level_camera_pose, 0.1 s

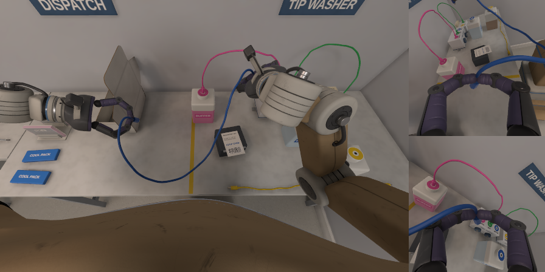R 141 301 376, 4 49 87, 81 -52 26, 0, tips 0 -10 130, 0 7 131. L -201 366 265, 85 49 19, 6 26 -96, 0, tips 0 8 129, 0 -7 131. Base. Head 6 60. Camera 1484, 0 87 50, 100 0 0
R535575344504549587581448526000t500500500i500500500 L450591316585549519506526404000t500500500i500500500 B500500500 E500500

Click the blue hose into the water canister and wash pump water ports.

R528567348500541591588457519001t500510493i500483488 L457580318591538515508520402001t500488492i500522484 E500499
